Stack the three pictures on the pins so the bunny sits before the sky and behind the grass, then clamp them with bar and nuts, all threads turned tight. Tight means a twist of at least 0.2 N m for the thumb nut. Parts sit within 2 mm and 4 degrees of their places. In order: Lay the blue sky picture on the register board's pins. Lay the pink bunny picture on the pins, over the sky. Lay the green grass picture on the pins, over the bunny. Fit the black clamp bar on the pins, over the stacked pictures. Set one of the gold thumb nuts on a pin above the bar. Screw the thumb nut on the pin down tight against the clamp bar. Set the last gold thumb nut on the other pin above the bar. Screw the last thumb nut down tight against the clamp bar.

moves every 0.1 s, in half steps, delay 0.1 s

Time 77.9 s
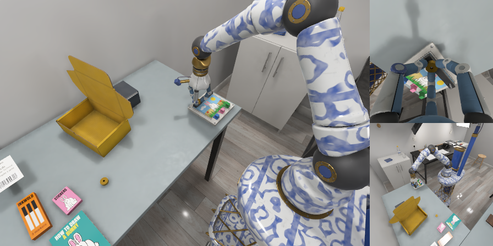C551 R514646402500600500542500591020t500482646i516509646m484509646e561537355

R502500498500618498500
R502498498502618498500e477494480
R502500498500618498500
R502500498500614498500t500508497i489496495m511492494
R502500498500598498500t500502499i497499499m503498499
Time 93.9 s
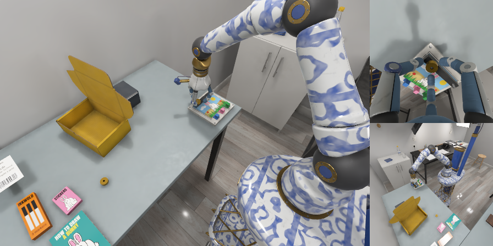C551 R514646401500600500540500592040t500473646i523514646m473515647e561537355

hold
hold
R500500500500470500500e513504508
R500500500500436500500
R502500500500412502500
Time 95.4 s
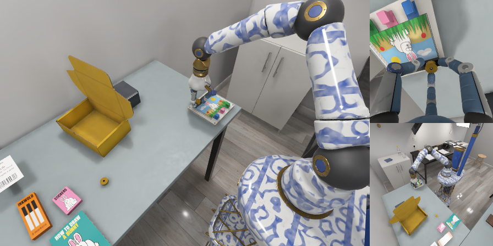C551 R514647401500600500400500492031t500476647i521512647m479512647e575544365

R500498500500484500500t500506500i495498500m505497500
Rt500505500i495498500m505497500
Ri499500500m501500500
R500502500500506500500t500508496i490494495m511494494
R500502500500526500500t500515492i481489488m520489487
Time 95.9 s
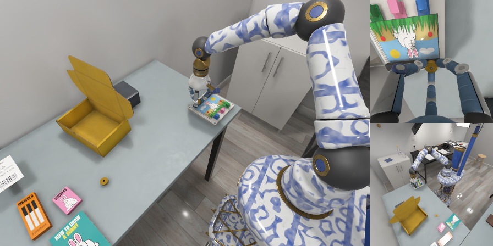C551 R514646402500600500402500479023t500481647i517510647m483510648e576545366

R500500500500550500500t500520489i474485483m526485482e493494495
R500500500500572500500
R500498498500584500500i474488484m522483484
R500498498500580500500i473490484m519480485
R500498498500564500500i471493484m516476486
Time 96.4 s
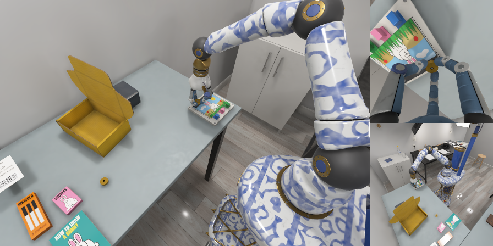C551 R514647402500600500406500534020t500483646i519504646m490515645e573543364

R500498500500538500500i471496485m514473486
R502498502i474500487m514471485
Rt500519489i475501487m514470484
Ri475502487m513469483
R504498503500504500500t501520489i475503487m513467483
R504498503500520500500t501520489i475504488m512466483
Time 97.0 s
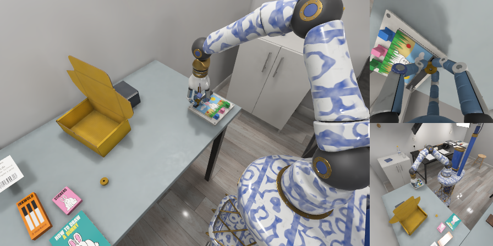C551 R513647401500600500416500555018t500483646i515502645m490516645e571541362

R504498503500540500500e497496495
R504498503500556498500t501519490i475506489
R504498503500564498500t501520489i474507488
R504498503500560500500
R504498503500550500500t501519490i472507487
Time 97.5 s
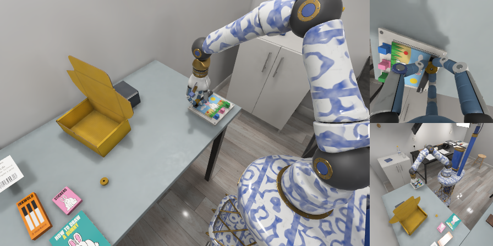C551 R514647401500600500442500581018t500483646i516502645m484512647e568540361

R504498503500532500500
hold
hold
R502496502t501514493i477504490m517478486
R502494502t500505498i493500498m506493497
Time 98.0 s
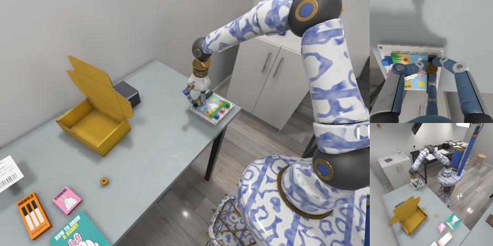C551 R514647401500600500462500592019t500484646i516502645m485512647e567539359

Rt500499500i501500500m499500500
Rt500499500i501501500m498500500
Rt500499500i500502500m497500500
Rt500498500i500503500m498500500
Rt500495500i504506500m495502500
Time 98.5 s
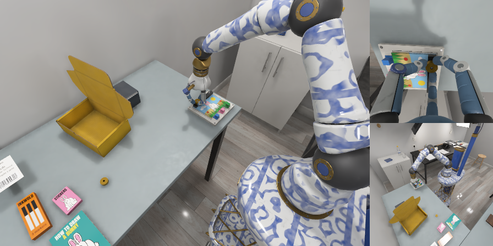C551 R514646401500600500463500593024t500481646i519501646m483514647e567539359

R502500500t500493500i506508500m495501500
Ri506509501m496500500
Ri502507501
R500496500t500498500i500505501m497500500
R498476498t500498500i500503500
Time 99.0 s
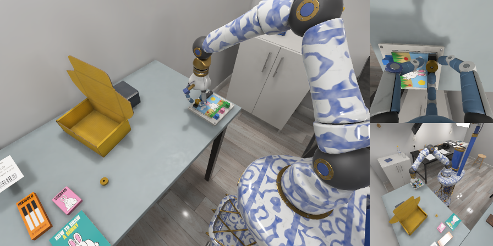C551 R514646402500600500463500593037t500474647i525511646m478514647e567539359

R493456491t500498500
R475450464e500474476
R453454436500502500500e487472468
R436468414500508498500e471474461
R426482400500516500500
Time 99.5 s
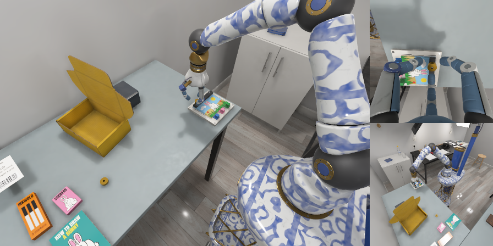C551 R509636394499600500464500593041t500472647i525514646m476515647e566533353

R422490396500522500500
R424492396498526500500
R424494396498530500500
R424496396500532500500
R422500396500532500500e447506464
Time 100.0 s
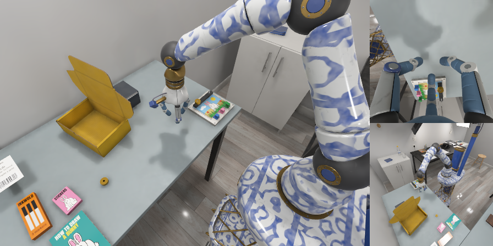C551 R488633366500600500484500599041t500472647i525514646m476515647e554529342

R420502397500534500500e444512466
R417504403500536500500e438520465
R411504406500536502500
R406506411500534502500
R401508419500532502500
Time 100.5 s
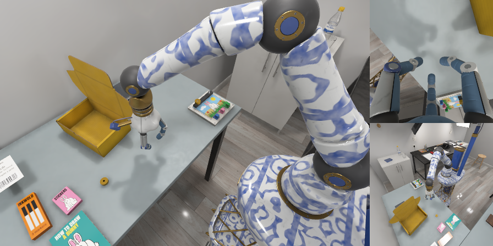C551 R466634339501600500516500599041t500472647i525514646m476515647e537533331

R396512424500530500500
R393514428500528500500
R399518433500522502500
R410526440502518502500
R437540460502510502500
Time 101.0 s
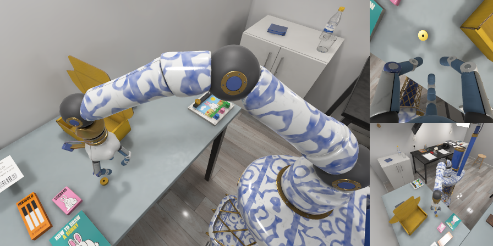C551 R439637318501600500542500591041t500472647i525514646m476515647e516551318

R466550481
R488540496
R498524502500502502500
R500512502
R500504502500500502500
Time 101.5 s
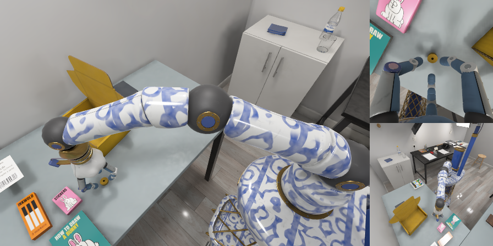C551 R430647312501600500546500589041t500471647i525514646m476515647e509565312

hold
hold
hold
R500514502500502500500
R497528504500504500500e495520507
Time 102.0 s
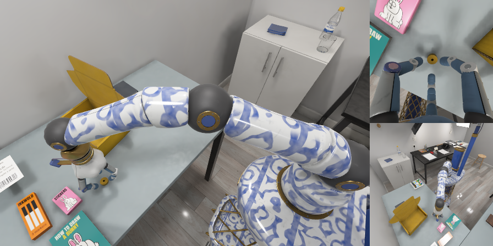C551 R430647312500600500546500589041t500471647i525514646m476515647e509564313

R495532503500504500500
R498526502t500503500i498499500m503498499
R500520500t500505500i496498500m505497499
R502514500t500505500m505497500
R500508500t500505500i496498500
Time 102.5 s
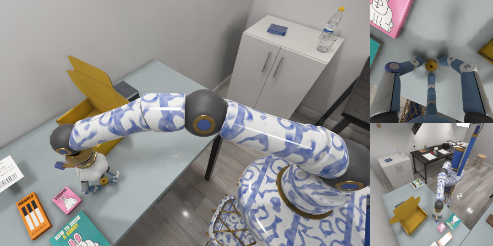C551 R429654313500600500548500588037t500474647i523513646m478513646e507569314

Rt500505500i496498500m504498500
Rt500505500i496498500m504497500
Rt500505500i496498500m504497500
Rt500505500i496498500m504497500
R500498500t500501500i499500500m501499500
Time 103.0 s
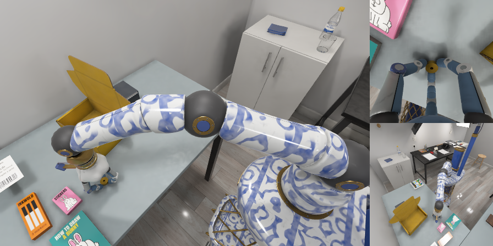C551 R429655312500600500548500588024t500481647i518511646m483510647e507569314

R500484500t500508496i490494495m511493494
R500468500t500516491i480488488m521488487
R502460500t500521488i474485483m526485482
R500460502
R500470502i474485483m524486484
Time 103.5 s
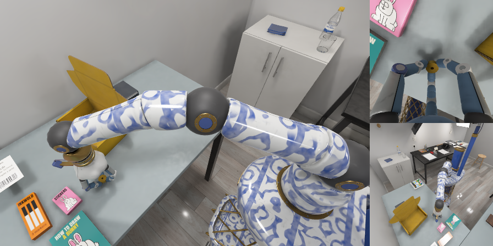C551 R429650312500600500548500588019t500484646i517510646m485509646e508567313

R500482500
R500492498
hold
hold
hold
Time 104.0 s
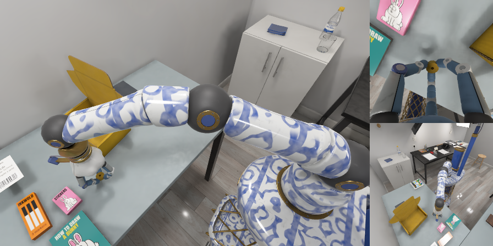C551 R429645312500600500548500588019t500484646i517510646m486508645e509565313

hold
R505478505500496500500
R514458512500488500500
R539448534500468500500
R565448556500446500500t500518490i474485482m524488484
R581446570500430500500e571416565
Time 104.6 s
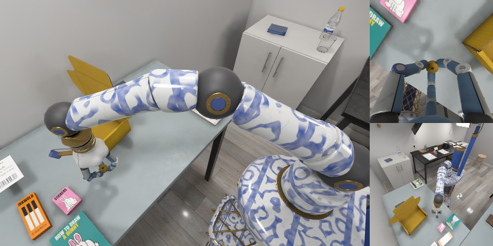C551 R435637317500600500533500594019t500484646i517510646m486508645e512557316

R586448577500418500500
R586454577498410500500
R586462577498404500500
R581472579500402500500
R577482578500402498500
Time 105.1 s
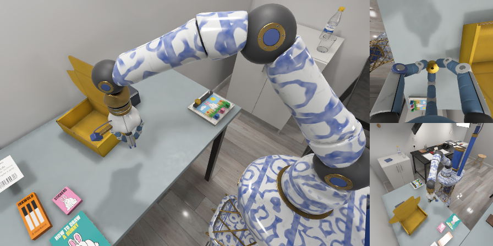C551 R457625338498600500455499589019t500484646i517509646m486509645e533538332

R572490575498402498500e565488554
R570496575498404500500e563496554
R568502575498404500500e561500551
R568504573500404500500e560504547
R566504572500404500500e558510547
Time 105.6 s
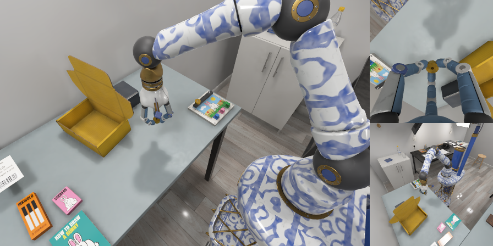C551 R476624358499600499402499520019t500484646i517509646m486509645e551534346

R566504572498404500500
R566504572498404500500
R566504572500404500500
R568506573500404500500m523488485
R570508575500404500500e559530541
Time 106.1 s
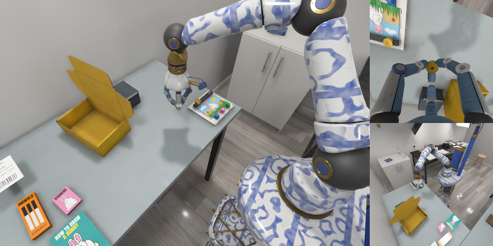C551 R494625378500600498423499436019t500484646i517509646m486509645e567537358

R571512579500404498500e559536541
R574516586500402500500e557538537
R576520590500404500500e556542534
R577524592502410500500e554546532
R575526592502420498500
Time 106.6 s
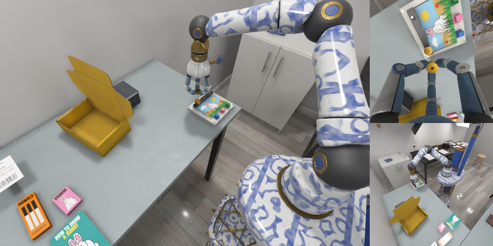C551 R514630401502600498501498400019t500484646i517509646m486509645e583547368

R568528585502430498500
R553532564500450500500
R534536541500470500500
R515530518502484500500
R503520505
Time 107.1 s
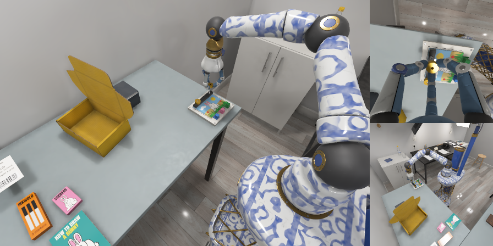C551 R528638419503600499547498412019t500484646i517509646m486509645e592558374

R500508500t501518490i473486482m523489486
hold
hold
hold
hold
R498508498
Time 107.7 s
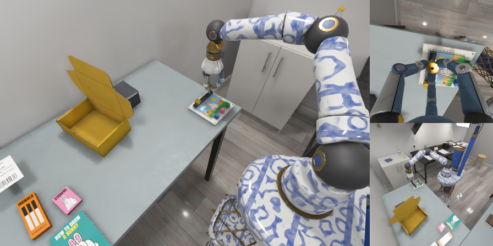C551 R528640419503600500548499412019t500484645i517510646m486509645e592559374

R497516495502500500500
R497518495
R500516498
R500514500500500502500
R500512500e505512505
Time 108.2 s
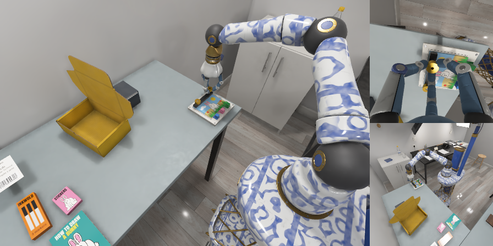C551 R528644418503600501548500412019t500484645i517510646m486509645e592560375

hold
hold
hold
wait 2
R500502500t501516492i475487484m521490488
R500506500t501514493i476488485m519491490
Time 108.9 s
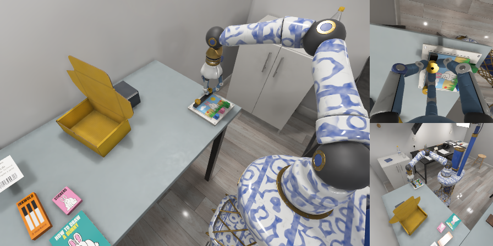C551 R528645418502600501548500412019t500484645i517510646m486509645e593561375

R500506500t501513493i477489486m518492490
R498504498500506500500t501512494i478489487m517492491
R498502498500534500500t501512494i479489487
R498502498500564500500t501512494m515493492
R498502498502592502500t501512495i479491488e493486495
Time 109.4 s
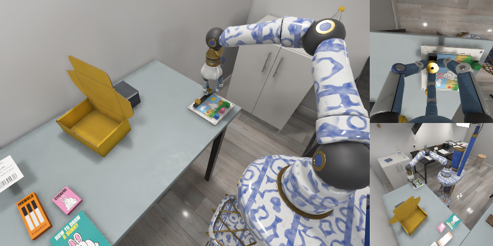C551 R528646418502600501533500405019t500483646i518509646m486509646e592561375

R500502498502610502500t501512495m514493493
R500502498500618502500t501512494m513494493
R498502498500618502500t501512494e483480491
R499502496500620502500t501512494i479492489m513494494
R499502496498620502500t501512494
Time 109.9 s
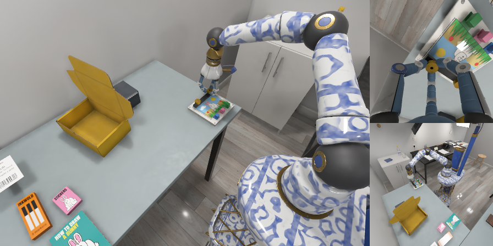C551 R528646419501600501437501423020t500482646i517508645m486508645e589556373

R497502495498618500500t501513495e481482491
R497502495498618500500t501513494i479492488
R497502495500620500500t501513494
R497502495500620500500t501513494m515496493
R497502495500620500500e477484489
